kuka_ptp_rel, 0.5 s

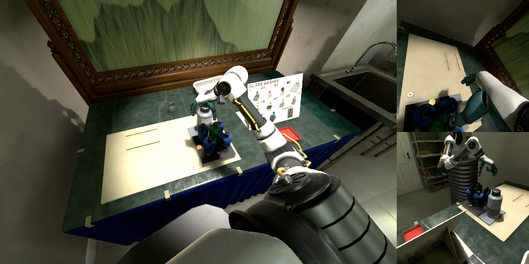R joints 21 45 115 64 -90 -13, 470 -327 286, 0 0 -100, 80 60 0, 87, tips 15 -5 124, 24 95 126, 6 99 125, -10 40 66, -21 39 60. Torso joints 396. Base. Head -32 49. Camera 63 -46 745, 55 -34 -76, -52 -85 0

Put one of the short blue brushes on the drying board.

PTP_REL {A1 -2.82, A2 -5.42, A3 -3.08, A4 -11.80, A5 3.92, A6 4.23}
GRIP(50.7)
SET_thumb({thumb_x 0.1, thumb_y 12.9, thumb_z 0.6})
SET_index({index_x -0.7, index_y -10.3, index_z 0.4})
SET_middle({middle_x -0.1, middle_y -12.6, middle_z 0.1})
